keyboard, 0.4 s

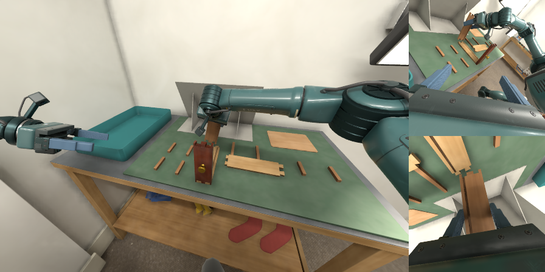R 44 259 521, 11 69 72, -94 -16 29, 57. L -298 213 311, 91 35 23, 35 -33 -88, 110. Base. Camera 408, 0 53 85, 100 0 0

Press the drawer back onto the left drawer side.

R> d7 f8 w1 i1 q3 l8 x12
